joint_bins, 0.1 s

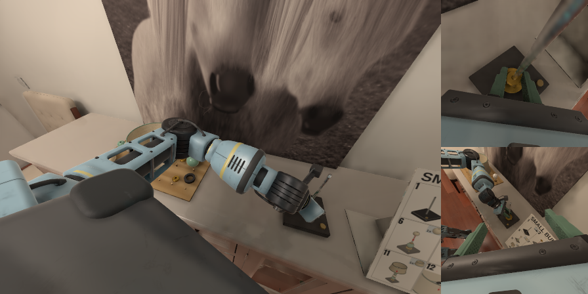R joints 98 59 -18 107 -63 94 -27, 406 -277 467, 36 75 -56, 93 -22 31, 110. L joints 97 21 -95 110 -145 65 69, 508 -40 65, 59 -37 -72, -54 -84 0, 28. Torso joints 460. Base. Head 35 41. Camera 148 49 506, 62 44 -65, 58 -82 0

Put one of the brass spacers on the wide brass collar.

129 128 128 128 128 128 128 255 128 128 127 128 127 127 128 1 128 128 128 128 128 128
